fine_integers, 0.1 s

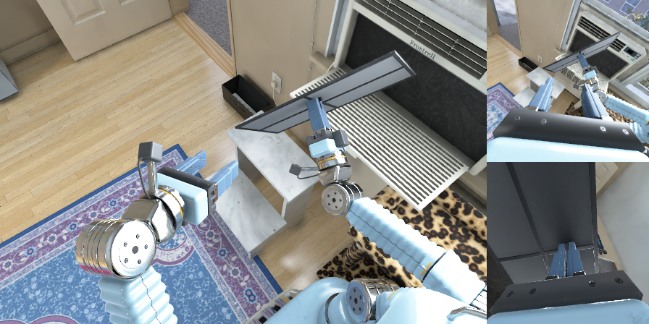R 465 -303 1017, 87 -37 33, 2 69 72, 7. L 410 -2 1135, 34 -83 -45, -88 -45 17, 55. Camera 138 113 1635, 43 -27 -86, -60 -80 -5
46515,-30280,101709,7390,10033,4081,708,41028,-178,113544,19536,-10580,10566,5466

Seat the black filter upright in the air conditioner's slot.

46643,-33816,102054,8421,8631,3608,10,41014,-175,113553,19529,-10585,10559,5466
